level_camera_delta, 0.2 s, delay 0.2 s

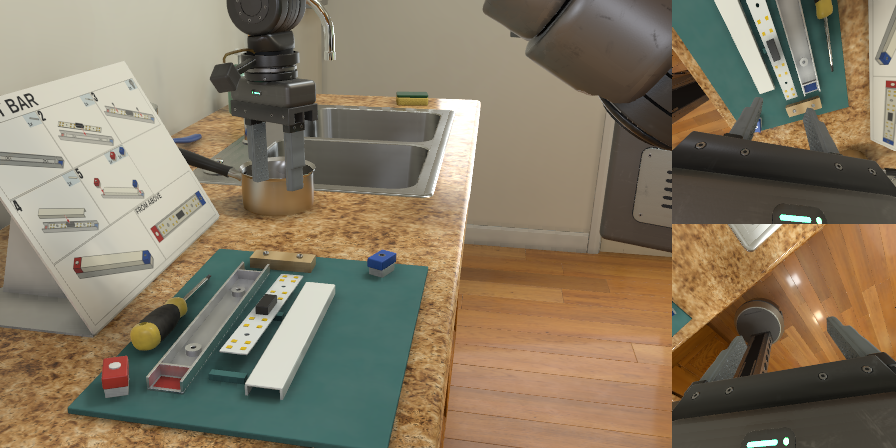R 333 115 1261, 0 100 0, 56 0 83, 110. L -74 259 858, 3 100 -4, -70 5 71, 56. Camera 427, 0 35 94, 100 0 0

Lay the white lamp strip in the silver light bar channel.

R501500500500500500500 L491567443497596500500
